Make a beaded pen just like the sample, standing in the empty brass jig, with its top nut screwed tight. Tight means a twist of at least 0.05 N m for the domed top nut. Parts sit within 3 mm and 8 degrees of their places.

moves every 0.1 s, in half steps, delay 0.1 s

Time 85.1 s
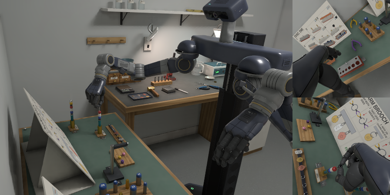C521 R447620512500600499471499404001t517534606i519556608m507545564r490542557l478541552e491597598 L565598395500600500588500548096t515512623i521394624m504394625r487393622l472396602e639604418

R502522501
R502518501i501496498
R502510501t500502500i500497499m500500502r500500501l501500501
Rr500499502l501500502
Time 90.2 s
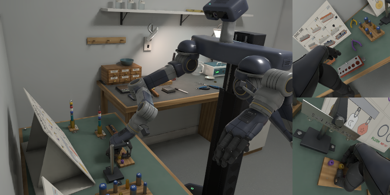C521 R477655460500600499403500477010t517529607i517565608m507543574r491540566l479539560e494605545 L565598395500600500588500548096t515512623i521394624m504394625r487393622l472396602e639604418

Rt500505500
Ri501494500
Ri501494500
Ri501494500
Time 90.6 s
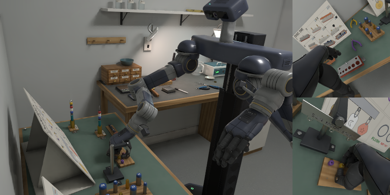C521 R477655460500600499403500477004t517533607i518560608m507543574r491540566l479539560e494605545 L565598395500600500588500548096t515512623i521394624m504394625r487393622l472396602e639604418

Rt500498499i500498499
Rt501502497i501498497m500500497r499501498l500500498
Ri500498497r500500497l500500497
Rt501505498i501496498m500500497
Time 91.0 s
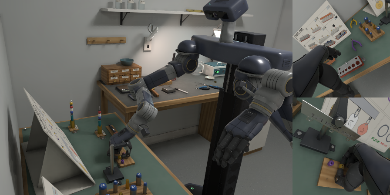C521 R477655460500600499403500477003t518533606i519558607m507543573r490540565l479539559e494605545 L565598395500600500588500548096t515512623i521394624m504394625r487393622l472396602e639604418

Rm500500497r500500497l501500497
Rm500500497r500500497
Rm500500497l501501498
Rm500500497r500500497l500501498
